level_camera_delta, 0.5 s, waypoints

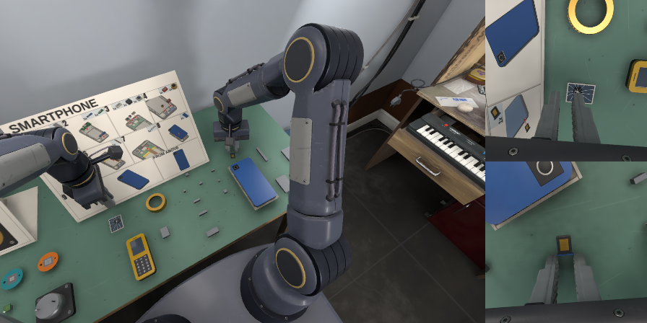R -36 626 495, 0 100 0, -100 0 -9, 16. L -354 550 264, 1 100 1, 50 0 -87, 12. Base. Camera 638, 0 82 58, 100 0 0

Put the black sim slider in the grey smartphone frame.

R502464488500491500494 L500500500500500500500 B500500500
